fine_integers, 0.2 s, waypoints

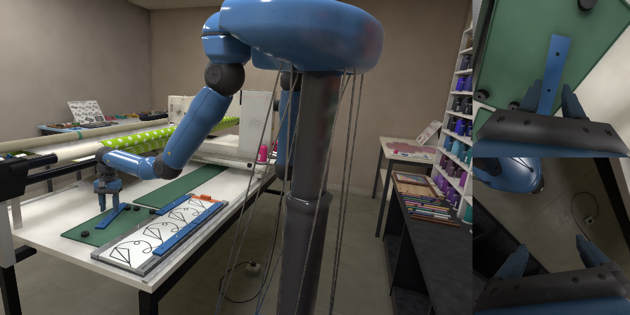R 184 -502 930, 0 0 -100, 98 -18 0, 94. L 603 294 899, 0 0 -100, 80 61 0, 42. Base. Camera -458 856 1422, 58 -77 -25, -79 -61 5
18430,-50178,92952,-24141,-20055,14,9400,60296,29391,89947,13922,28118,13,4186,0,0,0

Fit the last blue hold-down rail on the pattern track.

18417,-50141,92980,-24144,-20057,16,9400,60359,29270,88754,14269,27986,-62,4186,2,-3,0
